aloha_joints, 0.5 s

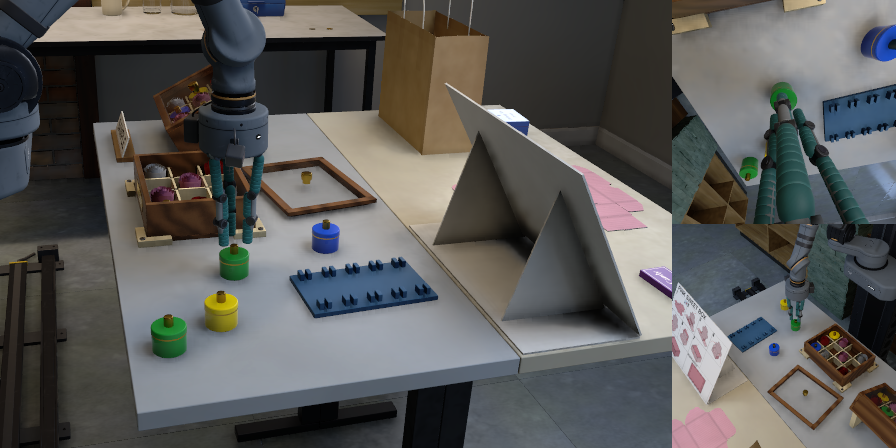R joints 63 -79 35 120 -8 29 -115, 444 -56 873, 0 -1 -100, 84 55 0, 27. Torso joints 774. Base. Camera 231 -1197 1435, 28 86 -42, 96 -29 5
[1.104, -1.373, 0.618, 2.091, -0.141, 0.500, -1.999, 0.21, 0.774, 0.000, 0.000, 0.000]

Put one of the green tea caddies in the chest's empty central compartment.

[1.151, -1.426, 0.684, 2.071, -0.131, 0.438, -1.962, 0.21, 0.774, 0.000, 0.000, 0.000]
